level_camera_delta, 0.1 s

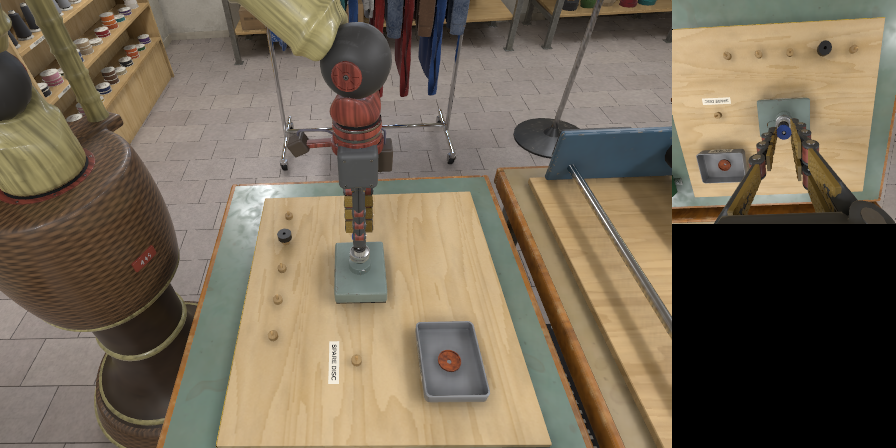R 10 488 472, 0 100 0, 2 0 100, 21. Camera 623, -4 71 71, 100 6 0

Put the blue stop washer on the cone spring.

R500501500500500500494
